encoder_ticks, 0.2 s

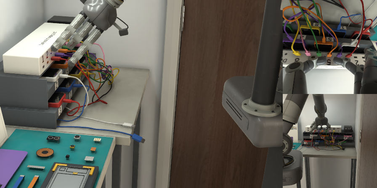R joints -17 25 49 112 -17 15 -103, 346 589 1024, 11 65 -76, -98 19 3, 17, tips 0 -21 157, 30 110 169, 0 19 160, -30 109 169. Torso joints 708. Base. Camera -944 608 1415, 90 -17 -39, -17 -99 4
1857,2327,2609,3319,1855,2222,871,17,0,-21,157,30,110,169,0,19,160,-30,109,169,708,0,0,2048

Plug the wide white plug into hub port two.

1752,2281,2525,3249,1792,2437,912,18,0,-22,158,30,122,159,0,20,160,-30,123,159,708,0,0,2048
